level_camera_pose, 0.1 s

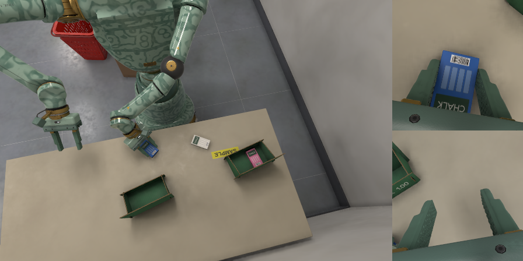R -447 792 231, 6 71 -70, -100 2 -7, 57. L -193 992 276, 46 81 -37, -62 0 -79, 45. Base. Camera 1010, 1 94 35, 100 -1 0
R388698308506571430400502493057 L452748319546581463438500421045 B500500500

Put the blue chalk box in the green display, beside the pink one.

L453742320546581463437500422042
